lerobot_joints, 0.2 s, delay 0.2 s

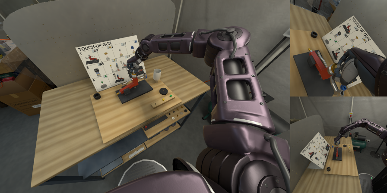R joints 111 36 -118 84 107 -40 3, 600 -109 1027, 0 -1 -100, 77 64 0, 5, tips 15 26 90, 15 49 92, 5 38 53, -9 36 47, -18 35 43. Torso joints 663. Base. Camera 123 -26 1380, 61 -20 -77, -31 -95 0
{"j1.pos": 110.9, "j2.pos": 36.3, "j3.pos": -118.4, "j4.pos": 83.7, "j5.pos": 106.6, "j6.pos": -40.3, "j7.pos": 2.5, "grip.pos": 7, "thumb_x.pos": 14.9, "thumb_y.pos": 25.6, "thumb_z.pos": 90.3, "index_x.pos": 15.2, "index_y.pos": 49.3, "index_z.pos": 91.6, "middle_x.pos": 5.4, "middle_y.pos": 37.8, "middle_z.pos": 53.1, "ring_x.pos": -8.5, "ring_y.pos": 35.9, "ring_z.pos": 47.0, "little_x.pos": -18.1, "little_y.pos": 34.9, "little_z.pos": 42.9, "t1.pos": 663.2, "forward.pos": 0.0, "left.pos": 0.0, "turn_left.pos": 0.0}

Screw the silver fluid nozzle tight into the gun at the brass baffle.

{"j1.pos": 117.6, "j2.pos": 28.7, "j3.pos": -126.5, "j4.pos": 92.6, "j5.pos": 76.5, "j6.pos": -53.5, "j7.pos": 75.7, "grip.pos": 0, "thumb_x.pos": 15.6, "thumb_y.pos": 33.1, "thumb_z.pos": 87.1, "index_x.pos": 16.2, "index_y.pos": 42.4, "index_z.pos": 88.3, "middle_x.pos": 5.4, "middle_y.pos": 37.8, "middle_z.pos": 53.0, "ring_x.pos": -8.9, "ring_y.pos": 35.3, "ring_z.pos": 47.6, "little_x.pos": -17.6, "little_y.pos": 34.1, "little_z.pos": 43.4, "t1.pos": 663.5, "forward.pos": 0.2, "left.pos": -0.1, "turn_left.pos": 0.0}
